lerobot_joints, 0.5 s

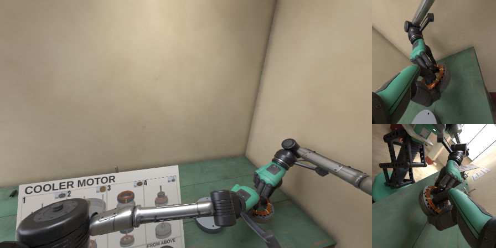R joints 75 56 -75 59 125 -100 -110, 477 -345 916, -6 16 -99, -38 91 17, 20, tips 15 30 124, 23 66 125, 8 64 125, -10 43 56, -22 42 51. L joints 74 3 -90 91 29 -46 51, 430 -258 917, 18 -26 -95, -56 77 -32, 21, tips 16 -29 124, 24 -65 125, 7 -64 126, -10 -42 56, -22 -42 51. Torso joints 275. Base. Camera 138 -10 1367, 92 -9 -37, -9 -100 1
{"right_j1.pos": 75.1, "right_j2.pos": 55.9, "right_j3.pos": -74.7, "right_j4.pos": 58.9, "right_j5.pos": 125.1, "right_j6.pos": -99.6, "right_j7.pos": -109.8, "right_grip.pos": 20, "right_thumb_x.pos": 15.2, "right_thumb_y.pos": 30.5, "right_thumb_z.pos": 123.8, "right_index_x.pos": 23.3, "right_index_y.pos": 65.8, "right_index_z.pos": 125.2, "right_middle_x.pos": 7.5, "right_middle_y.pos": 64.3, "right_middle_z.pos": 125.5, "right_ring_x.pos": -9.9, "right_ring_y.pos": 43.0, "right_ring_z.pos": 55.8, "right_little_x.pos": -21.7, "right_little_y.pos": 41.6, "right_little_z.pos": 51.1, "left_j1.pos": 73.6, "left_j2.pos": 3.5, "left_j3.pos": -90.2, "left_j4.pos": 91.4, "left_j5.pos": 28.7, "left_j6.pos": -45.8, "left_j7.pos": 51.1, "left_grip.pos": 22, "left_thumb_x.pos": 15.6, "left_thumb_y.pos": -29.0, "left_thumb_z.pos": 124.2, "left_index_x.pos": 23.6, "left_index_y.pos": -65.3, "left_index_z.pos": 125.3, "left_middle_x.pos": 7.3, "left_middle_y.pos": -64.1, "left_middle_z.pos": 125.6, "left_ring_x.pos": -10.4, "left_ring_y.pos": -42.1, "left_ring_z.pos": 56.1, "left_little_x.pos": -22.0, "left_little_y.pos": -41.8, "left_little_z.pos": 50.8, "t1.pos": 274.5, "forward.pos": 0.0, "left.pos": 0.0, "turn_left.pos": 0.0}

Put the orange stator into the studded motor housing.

{"right_j1.pos": 82.0, "right_j2.pos": 58.7, "right_j3.pos": -71.9, "right_j4.pos": 64.4, "right_j5.pos": 127.3, "right_j6.pos": -104.3, "right_j7.pos": -100.3, "right_grip.pos": 5, "right_thumb_x.pos": 16.9, "right_thumb_y.pos": 57.5, "right_thumb_z.pos": 112.8, "right_index_x.pos": 21.4, "right_index_y.pos": 50.1, "right_index_z.pos": 120.0, "right_middle_x.pos": 5.9, "right_middle_y.pos": 48.6, "right_middle_z.pos": 117.7, "right_ring_x.pos": -10.0, "right_ring_y.pos": 43.3, "right_ring_z.pos": 55.6, "right_little_x.pos": -21.4, "right_little_y.pos": 41.6, "right_little_z.pos": 51.1, "left_j1.pos": 82.5, "left_j2.pos": 5.5, "left_j3.pos": -85.5, "left_j4.pos": 96.3, "left_j5.pos": 40.9, "left_j6.pos": -50.2, "left_j7.pos": 46.7, "left_grip.pos": 6, "left_thumb_x.pos": 17.8, "left_thumb_y.pos": -57.5, "left_thumb_z.pos": 112.9, "left_index_x.pos": 21.5, "left_index_y.pos": -49.5, "left_index_z.pos": 120.1, "left_middle_x.pos": 5.9, "left_middle_y.pos": -49.2, "left_middle_z.pos": 118.8, "left_ring_x.pos": -10.6, "left_ring_y.pos": -42.4, "left_ring_z.pos": 56.0, "left_little_x.pos": -21.3, "left_little_y.pos": -41.0, "left_little_z.pos": 51.5, "t1.pos": 274.0, "forward.pos": 0.1, "left.pos": 0.0, "turn_left.pos": 0.0}
